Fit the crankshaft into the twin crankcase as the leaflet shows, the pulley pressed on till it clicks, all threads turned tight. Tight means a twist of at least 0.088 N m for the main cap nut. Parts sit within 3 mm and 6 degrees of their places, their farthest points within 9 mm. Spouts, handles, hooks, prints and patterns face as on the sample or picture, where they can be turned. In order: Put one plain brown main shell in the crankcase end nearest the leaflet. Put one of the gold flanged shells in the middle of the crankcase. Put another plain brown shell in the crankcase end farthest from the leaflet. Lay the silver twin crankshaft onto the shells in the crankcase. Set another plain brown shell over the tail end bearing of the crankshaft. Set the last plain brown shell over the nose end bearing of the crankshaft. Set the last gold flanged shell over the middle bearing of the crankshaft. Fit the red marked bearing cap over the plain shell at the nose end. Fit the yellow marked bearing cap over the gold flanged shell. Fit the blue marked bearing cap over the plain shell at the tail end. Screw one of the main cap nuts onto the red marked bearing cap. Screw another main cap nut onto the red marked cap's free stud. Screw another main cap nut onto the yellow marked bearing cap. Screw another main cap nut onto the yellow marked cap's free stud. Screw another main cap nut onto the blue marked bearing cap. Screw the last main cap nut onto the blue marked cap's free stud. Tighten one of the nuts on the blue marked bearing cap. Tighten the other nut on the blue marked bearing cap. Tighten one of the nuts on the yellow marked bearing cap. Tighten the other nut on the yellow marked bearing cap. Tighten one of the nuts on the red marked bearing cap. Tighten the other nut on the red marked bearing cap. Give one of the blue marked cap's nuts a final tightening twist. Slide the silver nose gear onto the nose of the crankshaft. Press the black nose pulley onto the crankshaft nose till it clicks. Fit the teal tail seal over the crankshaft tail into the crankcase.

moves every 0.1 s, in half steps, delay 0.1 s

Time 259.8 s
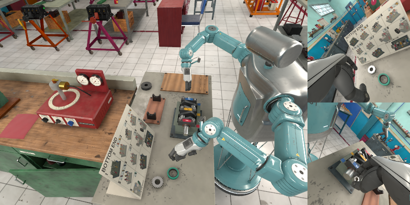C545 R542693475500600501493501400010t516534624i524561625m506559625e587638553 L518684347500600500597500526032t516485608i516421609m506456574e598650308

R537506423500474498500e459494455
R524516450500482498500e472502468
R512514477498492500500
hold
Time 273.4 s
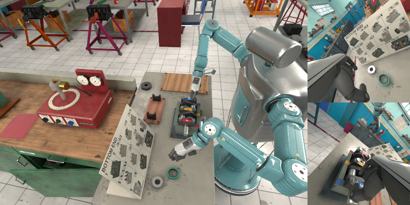C545 R550697457500600500453500412018t516523607i517568608m506543574e584625544 L518684347500600500597500526032t516485608i516421609m506456574e598650308

Rt500497499i500498500m500500501
Rt500501500m500500501
Rt501503500m500500501
hold
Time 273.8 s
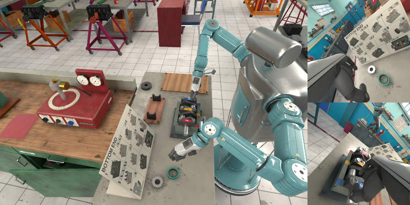C545 R550697457500600500453500412016t517524606i517567607m506543575e584625544 L518684347500600500597500526032t516485608i516421609m506456574e598650308

Rt500500499i500499500
Rt500502499i501496499m500500498
Rt500499500i500499500m500500499
Rt500502500i500498499m500500499
Rt500501501i499502501m500500501
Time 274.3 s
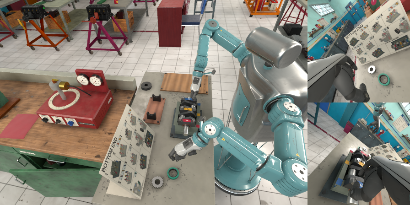C545 R550697457500600500453500412012t517527606i518565607m506543573e584625544 L518684347500600500597500526032t516485608i516421609m506456574e598650308

hold
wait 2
R500512500500498500500
R500522502
R500524502500498500500
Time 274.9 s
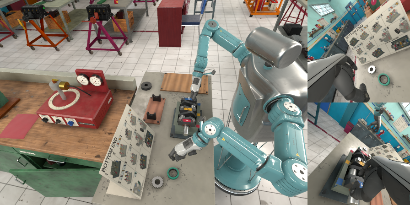C545 R550699457500600500454500411012t517528607i517566608m506543574e583626544 L518684347500600500597500526032t516485608i516421609m506456574e598650308

R500518500t500503500i500497500e493504492
R500512498t501505500i501495500e496498494
Ri501494500
R502502500t500503500i501494500
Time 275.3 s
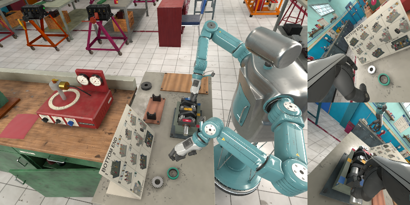C545 R550702457500600500454500411008t517531607i518563608m506543574e582627543 L518684347500600500597500526032t516485608i516421609m506456574e598650308

Rt500497500i501494500
R500500500500508500500t500499499i500498499
R500500500502520500500t501504497i501494496m500500498
R502502502502536500500t501509496i502491494m500500497
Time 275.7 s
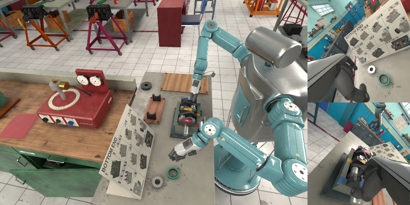C545 R550702457500600500451500413007t517530606i518560608m506543574e582627543 L518684347500600500597500526032t516485608i516421609m506456574e598650308

R502502502500550500500t501510496i502490494m500500497
R502500502500566500500t501510496i502488494m500500497
R502500502500576500500m500500497e476502470
R500500502500582500500i502487493m500500497
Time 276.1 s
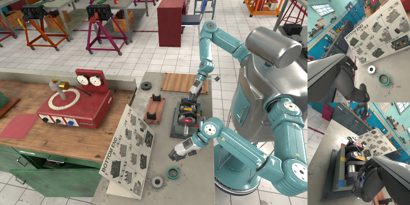C545 R551702458500600501421501439005t517532606i519560608m506543570e580627541 L518684347500600500597500526032t516485608i516421609m506456574e598650308

R500500502500582500500t503510495m500500497e465488438
R500502502500572500500
R500502502500558500500m500500497
R498502502500540500500
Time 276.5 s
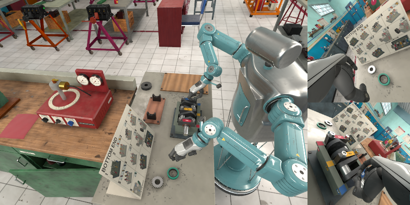C545 R551702458500600500401500489005t514532607i521561609m506543567e574626530 L518684347500600500597500526032t516485608i516421609m506456574e598650308

R498502504500524500500t506510495m500500497
R498502504500514500500
hold
Rt504511494m500501499
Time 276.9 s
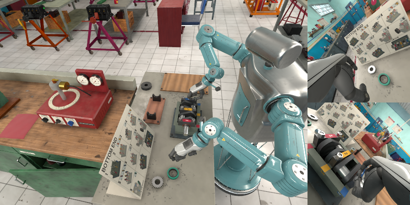C545 R551702457500600500400500505005t516532607i521560609m506543564e571626524 L518684347500600500597500526032t516485608i516421609m506456574e598650308

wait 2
Rt502506497i499493496
Rt499500500i500499500m500499500
Rt500499500i500501500
Rt500498500i501502500
Rt500497501i500503500
Rt499496501i500503500
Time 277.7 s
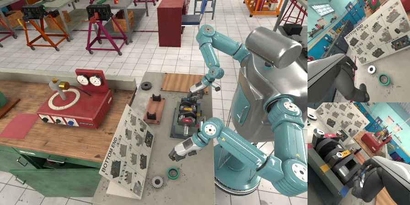C545 R551702458500600500400500505007t516531607i521561609m506544563e571626524 L518684347500600500597500526032t516485608i516421609m506456574e598650308

Rt499495500i500504500
Rt499497499m500500501
Rt501500499i498503500m500500505
Rt502502499i498501499m500500507
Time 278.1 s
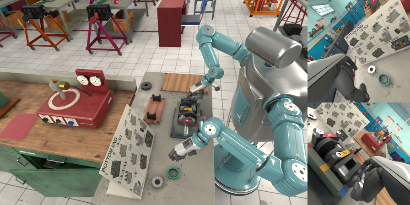C545 R551702458500600500400500505014t515526607i521565609m506543563e571626524 L518684347500600500597500526032t516485608i516421609m506456574e598650308

R498490500i498500499m500500508
R498474500500498500500i498500499m500500506
R488464503500490500500
R472464506500476500500m500500502
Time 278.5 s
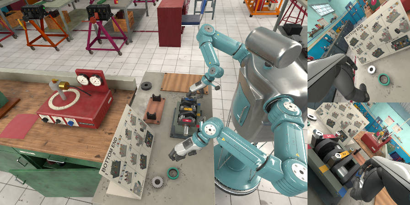C545 R550700458500600500400500504013t517527607i519566608m506543572e572624525 L518684347500600500597500526032t516485608i516421609m506456574e598650308

R457472509500460500500i499500500e528500550
R443488512500450500500e526512554
R441502512500448500500e519522547
R447514512500452500500
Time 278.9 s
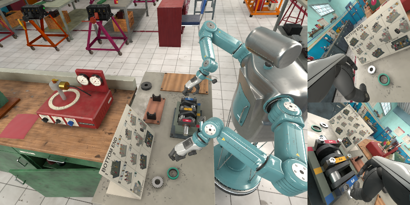C545 R542694460500600500402500479012t517528606i517567608m506543574e577624535 L518684347500600500597500526032t516485608i516421609m506456574e598650308

R459516509500462500500
R472512506500474502500
R486506503500486502500
R494502500
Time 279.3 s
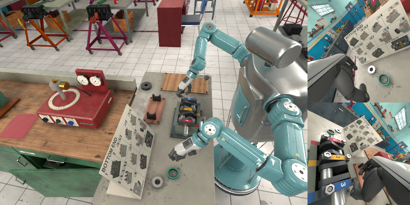C545 R533697462500600500412500452012t517528606i517567608m506543574e579629540 L518684347500600500597500526032t516485608i516421609m506456574e598650308

hold
hold
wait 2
R500510500500496498500
R502520500500492498500
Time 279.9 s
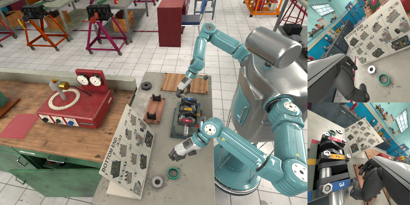C545 R532697462500600500413500450012t517528606i517567608m506543574e579630540 L518684347500600500597500526032t516485608i516421609m506456574e598650308

R502524500
R500522500t500503500i500497500
R500514500t501505500i501495500
R500506500i501495500
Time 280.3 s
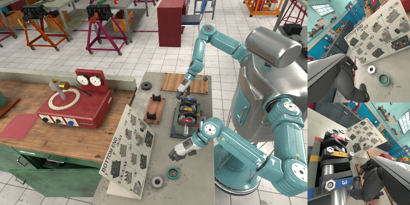C545 R532702462500600500415500447012t517528606i517566608m506543574e578632540 L518684347500600500597500526032t516485608i516421609m506456574e598650308

R500502500t500503500i500495500
Rt500497500i501495500
R500500500500508500500t500497500i500499500
R500500500500520500500t501502498i501496498m500500499
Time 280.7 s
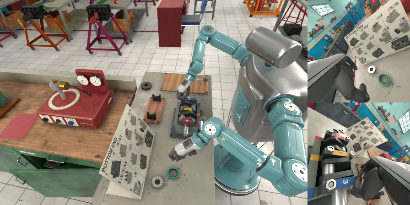C545 R532702462500600500415500447006t518531607i518561608m506543574e577633540 L518684347500600500597500526032t516485608i516421609m506456574e598650308

R502500500500536500500t500508496i501493495m500500497e491490483
R502500500500550500500t501511495i502490494
R502500500500564500500m500500497
R500500502500576500500t501510496i502488494m500500497
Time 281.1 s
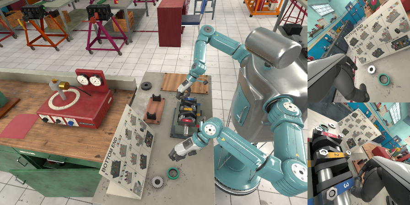C545 R532702461501600500405501470005t517532606i518561608m506543571e575631537 L518684347500600500597500526032t516485608i516421609m506456574e598650308

R500500500500582500500m500500497e469486430
R500500502500582500500m500500497
R502500504502570500500t504510495m500500497
R502502506502558500500
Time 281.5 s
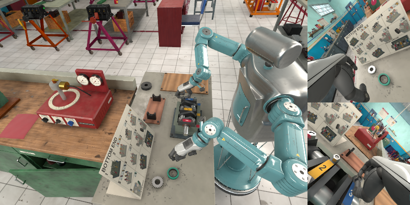C545 R532702461500600499403500525006t515532607i518561609m506543568e569630524 L518684347500600500597500526032t516485608i516421609m506456574e598650308

R503502508500540500500t504511494m500500497
R507500508500524500500
R507500508500512498500m500501498
R507500508500506498500m500501498
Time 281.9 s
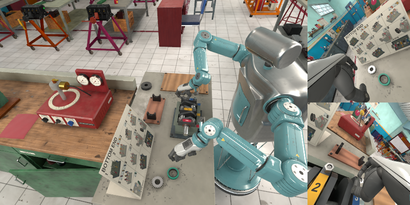C545 R532702461499600499416500554004t518532606i518560608m506543565e566631516 L518685347500600500597499526032t516485608i516421609m506456574e598650308

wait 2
Rt501507496i502491495m500501500
Rt500502499i500497499m500500501
Rt500499500i500501500
Rt499498500
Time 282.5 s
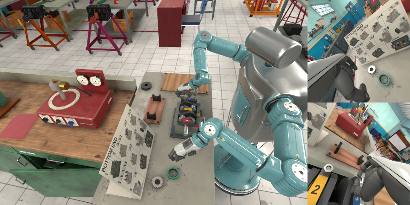C545 R532702461500600499417500556005t518533606i519560608m506545563e566631515 L518685347500600500597500526032t516485608i516421609m506456574e598650308

Rt499497501i499502500
Rt499497501i499502500
R500500500500500500500t499495499i499505499m500500501
Rt499496499i499505499m500499505
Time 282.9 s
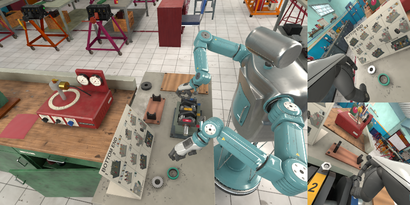C545 R533702462500600500417500556009t518529607i518563609m506544564e566631516 L518684347500600500597500526032t516485608i516421609m506456574e598650308

Rt500499499i500503499m500500506
Rm500500506
R500498500m500500506
R500484498500496500500
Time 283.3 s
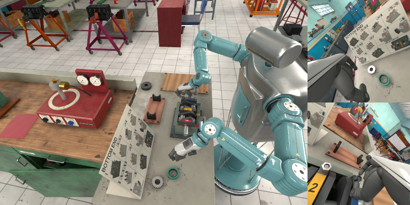C545 R533702462500600500417500556013t517527606i518566607m506544570e566631516 L518684347500600500597500526032t516485608i516421609m506456574e598650308

R500470496500490500500e510476505
R497468490500476500500m500500501
R497472482500462500500
R494476474500444500500
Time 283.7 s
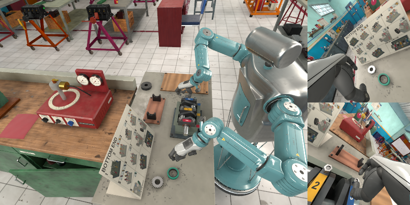C545 R532697460500600500411500545013t517527606i518566607m506543574e568627517 L518684347500600500597500526032t516485608i516421609m506456574e598650308

R492480467500430500500
R491488461500416500500e513504539
R491496459498406498500
R489502457498402498500
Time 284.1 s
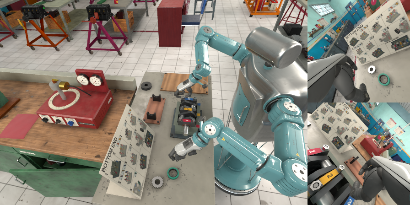C545 R531693453500600501400500492013t517528606i518566607m506543574e570627523 L518684347500600500597500526032t516485608i516421609m506456574e598650308

R489510457498402500500
R489514459498410500500e493530511
R491516465498422500500 Le496506502
R494514470498436500500
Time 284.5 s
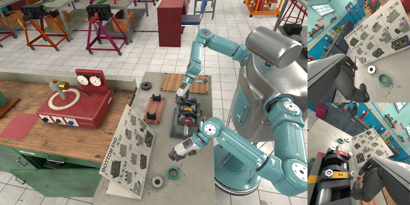C545 R529695444501600500428501431013t517528606i518566607m506543574e570633529 L518684347500600500597500526032t516485608i516421609m506456574e598650308

R494512476500448500500
R495506484500464502500
R499504490500478502500
R500502496500488500500
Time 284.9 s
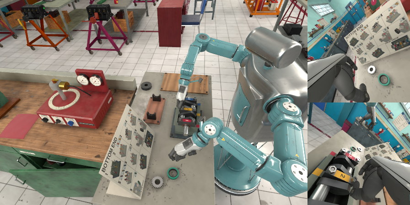C545 R528697439500600500454500411013t517528606i518566607m506543574e567640526 L518684347500600500597500526032t516485608i516421609m506456574e598651308

hold
hold
hold
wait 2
R500512500
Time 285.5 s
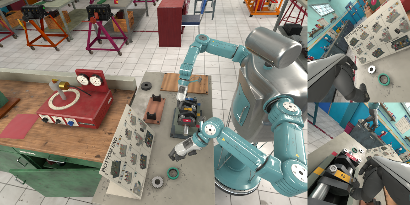C545 R528697439500600500457500409013t517528606i518566607m506543574e567641526 L518684347500600500597500526032t516485608i516421609m506456574e598651308

R500522500
R500524500
R500518500t500502500i500497500
R500512498t500505500i500495500
